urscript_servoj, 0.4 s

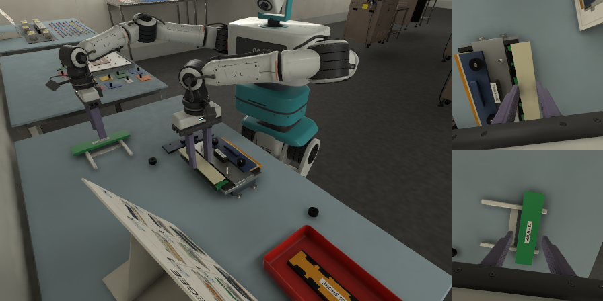R joints 105 36 -117 54 -69 84 25, 598 -357 913, -1 0 -100, -20 -98 0, 66. L joints 108 15 -108 82 109 -80 -40, 496 49 923, 0 0 -100, 97 -22 0, 39. Torso joints 314. Base. Camera 915 506 1404, -62 -52 -59, -65 76 0
servoj([1.8408, 0.6286, -2.0443, 0.9373, -1.2058, 1.4612, 0.4378]) # right
rq_move(123) # right
servoj([1.8865, 0.2651, -1.8851, 1.4336, 1.9048, -1.3932, -0.7049]) # left
rq_move(177) # left
set_torso([0.314])
set_base([0.000, 0.000, 0.0000])

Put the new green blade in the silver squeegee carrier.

servoj([1.8002, 0.6148, -2.0458, 0.9060, -1.2080, 1.4311, 0.4212]) # right
servoj([1.9674, 0.3615, -1.9004, 1.4970, 1.9543, -1.4287, -0.5370]) # left
rq_move(189) # left
set_torso([0.315])
set_base([0.000, 0.000, -0.0002])
